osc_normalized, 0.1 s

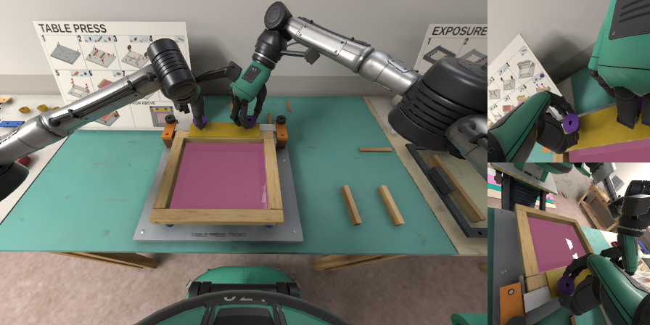R 530 -16 103, 0 -1 -100, -68 73 -1, 30, tips 15 25 124, 25 70 126, 7 71 125, -10 41 62, -21 40 56. L 528 126 102, 0 0 -100, -97 -25 0, 30, tips 15 -24 124, 24 -70 125, 6 -69 125, -10 -41 62, -21 -39 56. Base. Head 0 46. Camera 143 1 442, 58 0 -82, 0 -100 0

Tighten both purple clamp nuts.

[0.000, 0.000, 0.000, -0.002, -0.006, -0.319, 0.68, 0.000, -0.013, 0.007, 0.003, 0.012, 0.006, 0.001, 0.006, 0.007, 0.000, -0.001, -0.016, 0.000, 0.000, 0.000, -0.003, 0.000, -0.001, 0.002, -0.005, -0.310, 0.69, 0.000, 0.000, 0.000, 0.000, 0.000, 0.000, 0.000, 0.000, 0.000, 0.001, 0.001, -0.016, -0.003, 0.000, -0.010, 0.000, 0.000, 0.000, 0.000, 0.000]
